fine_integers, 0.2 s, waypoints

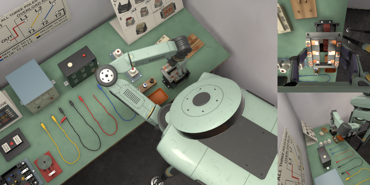R 361 -294 133, 0 1 -100, -94 33 0, 89. Base. Camera 180 390 1623, 17 -30 -94, -84 -54 2
36108,-29354,13265,-18108,25569,123,8944,0,0,0

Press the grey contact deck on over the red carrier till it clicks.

34556,-31145,12419,-18154,25620,56,7985,7,-3,0
